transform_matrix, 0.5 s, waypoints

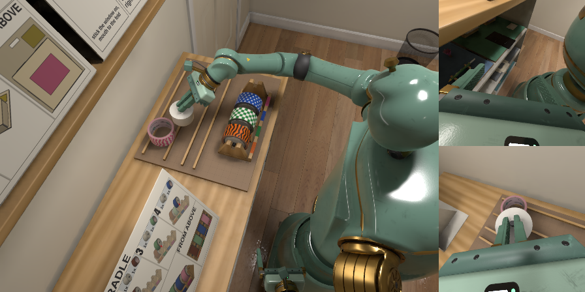R 656 -128 1014, 58 48 -66, 62 -78 -2, 11. L 217 160 796, 35 -81 -47, -93 -37 -4, 110. Camera 306 414 1823, 19 -47 -86, -94 -35 -1
right matrix: 0.527 0.625 0.576 0.656 0.402 -0.781 0.478 -0.128 0.749 -0.020 -0.663 1.014; gripper: 0.011
left matrix: 0.139 -0.928 0.345 0.217 -0.453 -0.370 -0.811 0.160 0.880 -0.043 -0.472 0.796; gripper: 0.110

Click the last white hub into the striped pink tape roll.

right matrix: 0.527 0.624 0.577 0.720 0.403 -0.781 0.478 -0.079 0.749 -0.019 -0.663 1.007; gripper: 0.000
left matrix: 0.139 -0.928 0.345 0.218 -0.453 -0.370 -0.811 0.160 0.881 -0.043 -0.472 0.796
